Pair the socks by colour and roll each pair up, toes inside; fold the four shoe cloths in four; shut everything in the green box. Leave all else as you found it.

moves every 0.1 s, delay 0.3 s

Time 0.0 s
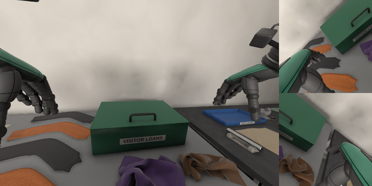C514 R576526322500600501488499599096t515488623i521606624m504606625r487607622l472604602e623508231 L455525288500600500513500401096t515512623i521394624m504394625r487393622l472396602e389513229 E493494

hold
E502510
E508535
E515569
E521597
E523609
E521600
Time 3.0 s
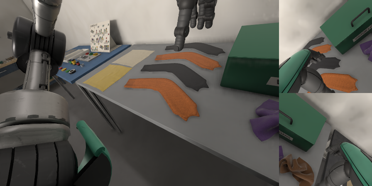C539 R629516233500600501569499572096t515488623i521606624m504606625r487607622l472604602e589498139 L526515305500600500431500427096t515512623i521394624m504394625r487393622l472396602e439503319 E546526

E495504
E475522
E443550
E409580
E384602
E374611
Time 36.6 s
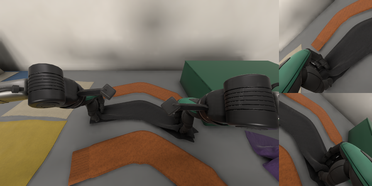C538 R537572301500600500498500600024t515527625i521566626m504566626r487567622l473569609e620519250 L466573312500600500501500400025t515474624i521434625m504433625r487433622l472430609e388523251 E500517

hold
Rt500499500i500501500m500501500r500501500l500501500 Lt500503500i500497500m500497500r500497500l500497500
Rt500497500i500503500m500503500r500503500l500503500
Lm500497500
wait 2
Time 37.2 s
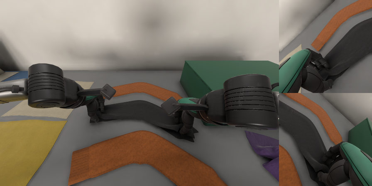C538 R537572301500600500498500600030t515524625i521570626m504570626r487571622l472572609e620519250 L466573312500600500501500400032t515477624i521430625m504430625r487429622l472427609e388523251 E500517

hold
Rt500498500i500501500m500501500r500501500l500501500 Lt500503500i500497500m500497500r500497500l500497500
Rt500497500i500503500m500503500r500502500l500503500
Rr500502500
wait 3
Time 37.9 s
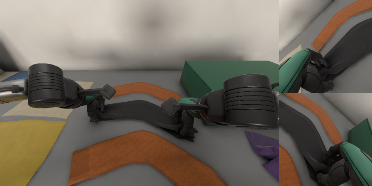C538 R537572301500600500498500600038t515521625i521573626m504573626r487574622l472576609e620519250 L466573312500600500501500400039t515480624i521426625m504426625r487426622l472424609e388523251 E500517

Rt500498500i500501500m500501500r500502500l500501500 Lt501503500i500497500m500497500r500497500l500497500
Rt500497500i500503500m500503500r500503500l500503500
Lt500503500
hold
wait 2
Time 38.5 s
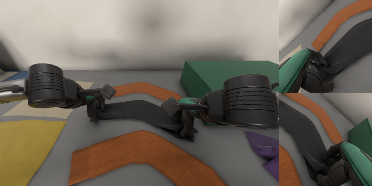C538 R537572301500600500498500600043t515518625i521576626m504576626r487577622l472579609e620519250 L466573312500600500501500400044t515483624i521424625m504423625r487423622l472421609e388523251 E500517

Rt500498500i500501500m500501500r500502500l500502500 Lt500502500i500497500m500497500r500497500l500497500
Rt500496500i500503500m500503500r500503500l500503500 Lt500503500
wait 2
Ri500501500m501501500r500502500l500502500 Lt500502500i500497500m500498500r500498500l500498500
Rt500497500i500503500m501503500r500503500l500503500 Lt500503500i500496500m500497500r500497500l500497500
hold
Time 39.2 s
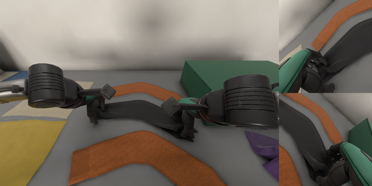C538 R537572301500600500498500600051t515514625i521580626m503580626r487580622l472582609e620519250 L466573312500600500501500400050t515486624i521421625m504420625r487420622l472418609e388523251 E500517

hold
hold
hold
R500498500m500499500r500499500l500499500 L500498500t500499500i500501500m500501500r500501500l500501500
R500488501t501505500i500498500m500498500r500494500l500494500 L500489500
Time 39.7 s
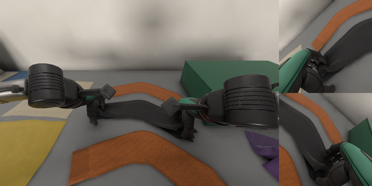C538 R537572301500600500498500600057t515511625i521583626m504583626r487583622l472585609e620519250 L466573312500600500501500400056t515489624i521417625m504418625r487417622l472415609e388523251 E500517

R500478502t500502500r500498500l500499500e499489498 L500478501m500500501r500502500l500502500e501489499
R500474503t500505499i500497499m500498499r500496500l500496500 L500473502t501494500i500503500m500501500r500506500l500506500
R500474505t501511498i500494499m500496499r500496500l500496500 L500473503t500498500m500502500r500502500l500502500
R500474507t500502500i500499500m500499500r500498500l500498500 L500474505t500495500i500503500r500505500l500504500
R500474509t500498500i500499500m500499500r500501500l500501500 L500474506t500489499i499506500m500504499r501500500l501499500
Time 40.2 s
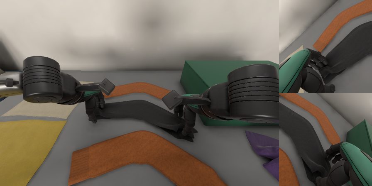C538 R537567302500600500498500600053t515513625i521581626m504581626r487579622l472581610e620517250 L466568312500600500501500400055t515488624i521418625m504418625r487418622l472416609e388521251 E500517

R500475510 L500474508t500498500i500501500m500501500
R500476511t500499500i500499500m500498500r500501500l501500500 L500475508t500494500i500504500m500503500r500499500l501500500
R500477512t500505500i500498500m500499500 L500475510t500505500i500499500m500501500l500501500
R500479512t500501500i500499500e494490503 L500477510t500504500m500501500
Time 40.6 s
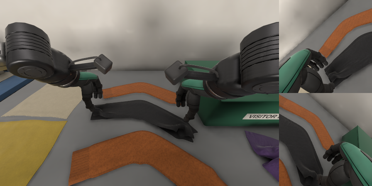C538 R537556305500600500498500600046t515518624i521578625m504579625r487577622l472580610e619514250 L466557314500600500501500400046t515482624i521422625m504421625r487423622l472420609e389517252 E500517

R501486508 L500486507
hold
R500499500
hold
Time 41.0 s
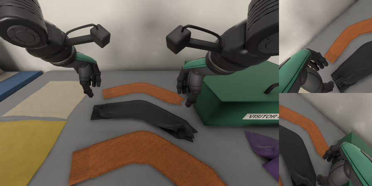C538 R537546310500600500499500600044t515518624i521577625m504578625r487578622l473580610e616510251 L466546319500600500501500400044t515482624i521423625m504423625r487422622l473420609e392514254 E500517

R500500502i500501500r500499500 L500500501t500499500r500501500l500501500
R501502510t500504500i500498500m500499500 L500502509500499500500t500495500i500502500m500501500
R502504520t500501500i500499500m500498500r500498500 L501504519t500498500m500502500r500502500l500502500e507498508
R502507529t500505500i500498500l500498500 L501507528t500493500i500504500e509499511
R503510533t501513498i500494499m500496499r500497500l500497500 L501510532t500500501i500502500m500502500r500502500l500502500e511500513
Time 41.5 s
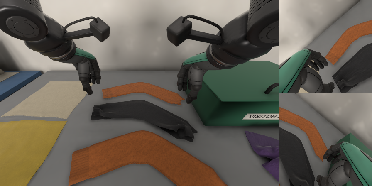C538 R538545311500600500498500600046t515517624i521577625m504578625r487578622l473580610e616510252 L466545319500600500501500400045t515483624i521423625m504423625r487422622l473420609e392514254 E500517

R503513536t500501500i500500501m499500500 L501514534t500496500i500502500
R503517536t500506499i500496500m500497500r500497500l500497500 L501517534501500501500t501491498i500505499m500504499r500503500l500502500
R503522534t499494501i500500501 L501523532t500499500i500500501m499500500l500502500
R503527531t500497501i500498500r500498500l500500499e492507512 L501527528i500501500m500502500r500503500l500503500
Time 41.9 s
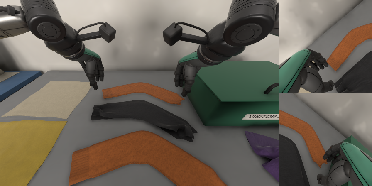C538 R538548322500600499498501600037t515523624i521574625m505575625r487576622l473578610e614511256 L466548330500600499502499400038t515478624i521426625m504425625r487424622l473422609e396514259 E500517

R503530525t500499500i500499500m500501500l500499500 L500530522l500502500
R502531517t501507499i500496499m499500500r500499500l500498500 L500531515l500502500e505510507
R501528509t500501500i500499500 L501528508m500502500e502506503
R501524504t500505500i500497500m500498500 L500523503
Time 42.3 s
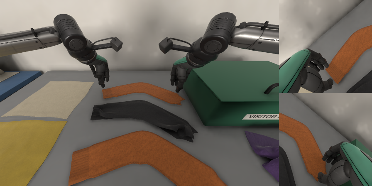C538 R540559338500600499498501600035t515522624i521572625m504573625r487573622l473576609e609515262 L467559345500600499502499400034t515476624i521428625m504427625r487427622l472425609e402518266 E500517

R501516501t499496501i500501501 L500515500
R500509500i500501500 L500509500
R499504499 L500505500
R500504499 L500505499
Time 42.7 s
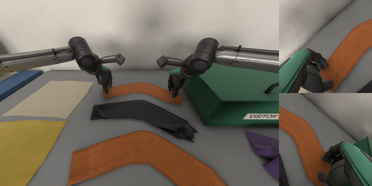C538 R540570342500600499498501600029t515527624i521569625m504572625r487572622l473573609e609518264 L467570349500600500502500400033t515477625i521429625m504429625r487428622l472427609e402521267 E500517

R500504499 L500505499
R500504500 L500504500
R500502500 L500502500
hold
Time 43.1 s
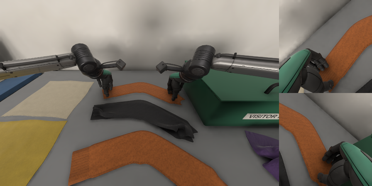C538 R540572342500600500498500600033t515523624i521571625m504571625r487572622l473573609e609519264 L467573349500600500502500400033t515477625i521429625m504429625r487428622l472427609e402522268 E500517

Li500500501m500499501
hold
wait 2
Ri501500500
R500501500 Lt501499500
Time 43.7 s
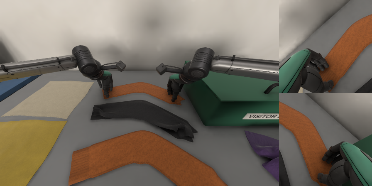C538 R540574342500600500498500600033t515523624i521571625m504571625r487572622l473573609e609520265 L467573349500600500502500400033t515478625i521429626m504429625r487428622l472427609e402522268 E500517

Li501500500
hold
Lm500499500
Ri500501501m500499501
Rt501500500 Lt500500499
hold
Rt501504500i500497500m500499500r500495500l500496500 Lt500497500i499502500m500501500r500505500l500505500
R500502501t501511498i499494499m500497499r500492500l500493500 Lt500489498i499506498m500503499r500507500l500506500
Rt501518495i499490497m500495498 Lt501482496i499510498m500505499
R500502500t501519494i499489497m500494498r500495500l500495500 Lt501482495i500510498m500505499l500503500
Ri500492498m500495499 Li500507498m500504499r500502500l500502500
Ri500495499r500498500l500497500 Lt501493498i500505499m500504499r500503500l500504500
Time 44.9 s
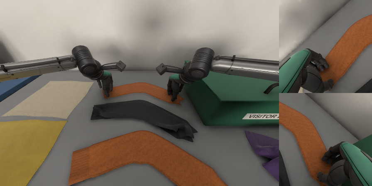C538 R540574342500600500498500600027t516527624i521568626m504570625r487568622l473570609e609520265 L467574349500600500502500400028t515474624i521431625m504430625r487432622l472431609e402522268 E500517

Ri500496499m500498500r500498500 Li500504499r500504500
Rt501504499i500495499m500498500r500497500l500497500 Lt500497500m500503500l500503500
Rm500498500 Lt500496499i500504499r500502500l500502500
Rt501505499i500495499m500498500r500498500l500498500 Lt500495499i500505499m500503500r500502500l500502500
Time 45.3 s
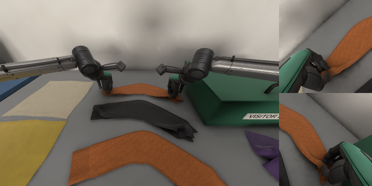C538 R540574342500600500498500600003t516543619i521559623m504563623r487563622l473564609e609520264 L467574349500600500502500400003t517456619i521441623m504436623r487437622l472435609e402522268 E500517

Rt501506499i500494499m500498500r500498500l500498500 Li500506499m500503500r500502500l500502500
Rm500497500r500498500l500498500 Lt500494499r500502500l500502500
Rt501507498i500493498r500498500l500498500 Lt500493497i500507498m500503499r500502500l500502500
Rt501508498i500492498m500497500r500497500l500497500 Lm500504499r500503500l500502500
Rt501508497 Lt500492497i499508498l500502500
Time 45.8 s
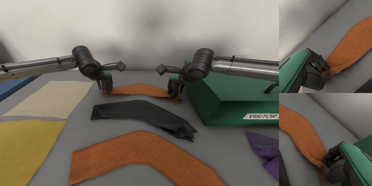C538 R540574342500600500498500600001t516544620i521558624m504560623r487559622l472561609e609520265 L467574349500600500502500400001t517456620i521441624m504439624r487441622l472439609e402522268 E500517

Ri499491497m500498500
Rt501509497i499490497m500498500r500498500l500498500
Lt500491497i500509497m500504499r500501500l501501500
Rt501510496m500498499
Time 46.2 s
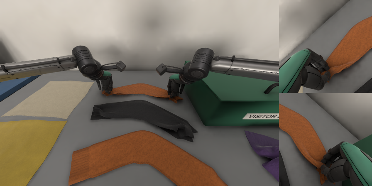C538 R540574342500600500498500600000t516544621i521558625m504557624r487555622l472557609e609520265 L467574349500600500502500400001t517456621i520442625m504440624r487444622l472441609e402522268 E500517

Ri499489496m500497499r500498500l500499500 Ll500502500
R500502500t501511495l500499500 Lt500490496m501505499r500501500
Li499510497
hold
Lr500501500
Lt500489496m500505498l500501500
R500500500 L499500500i500511496r500501500
R500493502l500499500 L499493502
R500484504 L500484504t501488495r500501500
R500475504 L500474505
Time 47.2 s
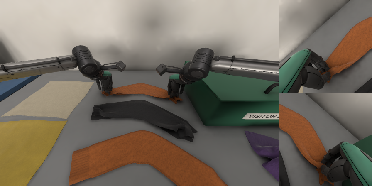C538 R540574342500600500498500600000t516544621i521558625m504555624r487553622l472555609e609520265 L467573349500600500502500400000t517457622i520442625m504442625r487446622l472444609e402522268 E500517

R500469503e497487499 L500470503
R500466502e496484499 L500466502
R500464501 L500464501
R500465499 L500464499e504485499
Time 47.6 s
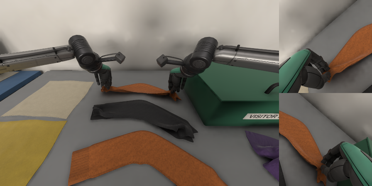C538 R540566343500600500498500600000t516544621i521558625m504555624r487553622l472554609e608518264 L467566350500600500502500400000t517456622i521442625m504441625r487447622l472445609e403520268 E500517

R500464498 L500464498e503483497
R500466496 L500466496
R500468496 L500468495
R500473496 L500473495
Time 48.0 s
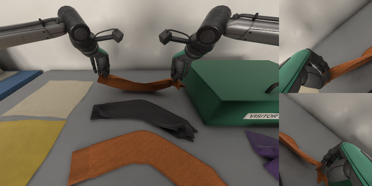C538 R540549343500600500498500600000t516544621i521558625m504555624r487553622l472554609e606511263 L467549350500600500502500400000t517456622i521442625m504441625r487447622l472445609e405513267 E500517

R500479496 L500479496
R500488497 L500488498
hold
L500500500
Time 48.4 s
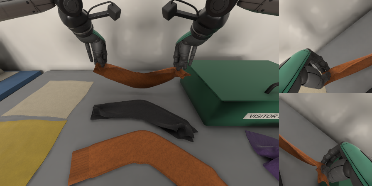C538 R540537341500600500498500600000t516544621i521558625m504555624r487553622l472554609e605507263 L467537348500600500502500400000t517456622i521442625m504441625r487447622l472445609e406509266 E500517

hold
hold
hold
hold
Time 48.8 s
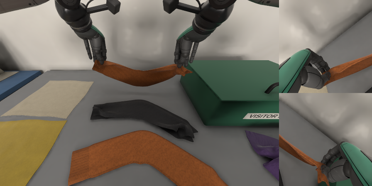C538 R540536341500600500498500600000t516544621i521558625m504555624r487553622l472554609e605507263 L467536348500600500501500400000t517456622i521442625m504441625r487447622l472445609e406509266 E500517

B499500500
B492500500
B479500500
B464500500
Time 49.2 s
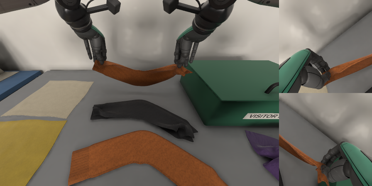C538 R540536341500600500498500600000t516544621i521558625m504555624r487553622l472554609e605507263 L467536348500600500501500400000t517456622i521442625m504441625r487447622l472445609e406509266 E500517

B451500500
B444500500
R500498497501500500500 L500498497 B442500500
B444500500
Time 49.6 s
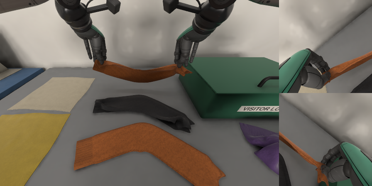C538 R540537341500600499498501600000t516544621i521558625m504555624r487553622l472554609e605507264 L467536348500600499501499400000t517456622i521442625m504441625r487447622l472445609e406508268 E500517

B451500500
B462500500
B476500500
hold
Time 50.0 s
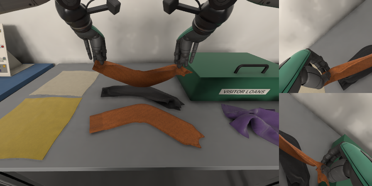C538 R540536341500600500498500600000t516544621i521558625m504555624r487553622l472554609e605507266 L467536348500600500502500400000t517456622i521442625m504441625r487447622l472445609e406509270 E500517

hold
hold
hold
hold
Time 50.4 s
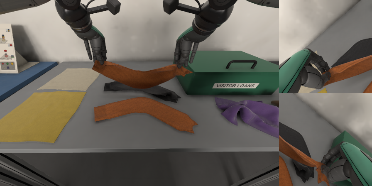C538 R540536341500600500498500600000t516544621i521558625m504555624r487553622l472554609e606507263 L467536348500600500502500400000t517456622i521442625m504441625r487447622l472445609e406509267 E500517

hold
hold
hold
hold
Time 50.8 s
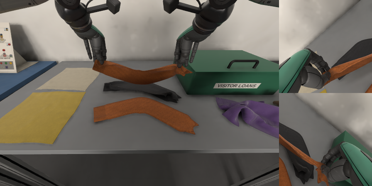C538 R540536341500600500498500600000t516544621i521558625m504555624r487553622l472554609e605507263 L467536348500600500501500400000t517456622i521442625m504441625r487447622l472445609e406509267 E500517

hold
hold
hold
hold
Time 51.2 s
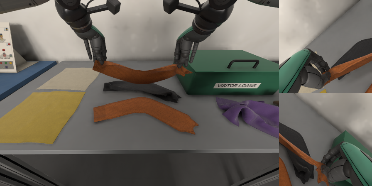C538 R540536341500600500498500600000t516544621i521558625m504555624r487553622l472554609e605507263 L467536348500600500501500400000t517456622i521442625m504441625r487447622l472445609e406509266 E500517

hold
hold
hold
E500504
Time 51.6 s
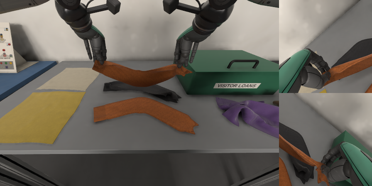C538 R540536341500600500498500600000t516544621i521558625m504555624r487553622l472554609e605507263 L467536348500600500501500400000t517456622i521442625m504441625r487447622l472445609e406509266 E500517

E500515
E500525
E500524
hold
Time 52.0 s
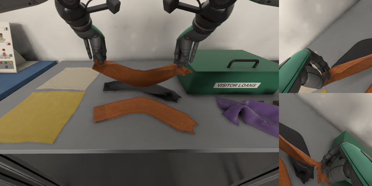C538 R540536341500600500498500600000t516544621i521558625m504555624r487553622l472554609e605507263 L467536348500600500501500400000t517456622i521442625m504441625r487447622l472445609e406509267 E500518

hold
hold
hold
hold
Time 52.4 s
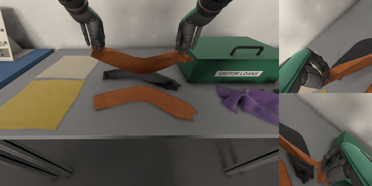C543 R540534342500600500498500600000t516544621i521558625m504555624r487553622l472554609e605505264 L467534349500600500502500400000t517456622i521442625m504441625r487447622l472445609e406506268 E500523

hold
R500509497 L500509499
R500517495 L500518498
R501521495 L500522498
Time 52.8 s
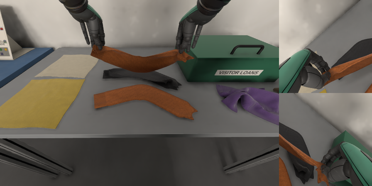C544 R540534342500600500498500600000t516544621i521558625m504555624r487553622l472554609e605504264 L467534349500600500502500400000t517456622i521442625m504441625r487447622l472445609e406506268 E500523

R501521495 L500521498
R500521495 L500521498
R500520493 L500520496
R500515489 L500515491
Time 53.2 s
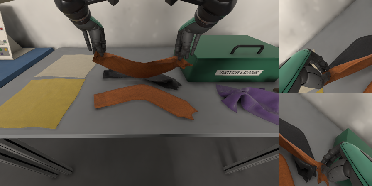C544 R540541341500600500498500600000t516544621i521558625m504555624r487553622l472554609e607507263 L467541348500600500502500400000t517456622i521442625m504441625r487447622l472445609e405509267 E500523

R500509484 L501510485
R501507481e508500491 L500507481e491499492
R501507481 L500507481
R500507482 L500507482
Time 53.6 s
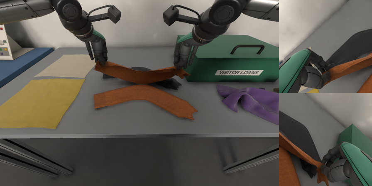C544 R540549337500600500498500600000t516544621i521558625m504555624r487553622l472554609e610510262 L467549346500600500502500400000t517456622i521442625m504441625r487447622l472445609e402512267 E500523

R500508482 L501508482
R500508482 L501508482
R500508482 L500508482
R500509482 L500509482
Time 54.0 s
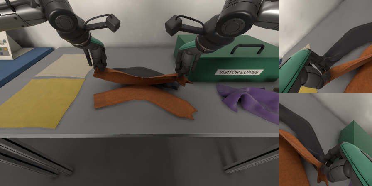C544 R541552329500600500498500600000t516544621i521558625m504555624r487553622l472554609e614511258 L467552338500600500502500400000t517456622i521442625m504441625r487447622l472445609e398513263 E500523

R500509482 L500509482
R500509483 L501510482499501500500
R501510483 L501510483
R500511483e505501493 L500511484e495501494
